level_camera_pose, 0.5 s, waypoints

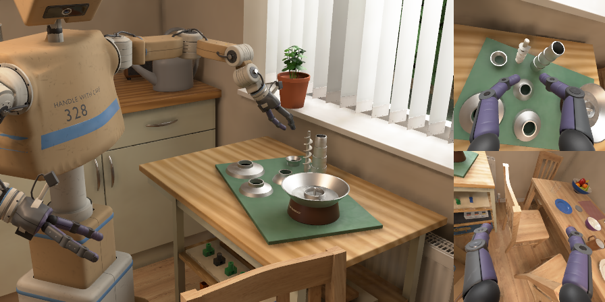R -242 515 848, 86 50 1, 17 -28 -94, 126, tips 0 -74 146, 0 74 147. L 211 574 1727, 62 78 12, 53 -29 -80, 33, tips 0 25 146, 0 -24 147. Base. Camera 776, 0 36 93, 100 -1 0
R439629462586550501517472406126t500500500i500500500 L553643682562578512553471420033t500500500i500500500 B500500500

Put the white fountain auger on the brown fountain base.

L559641688572565524532500405033
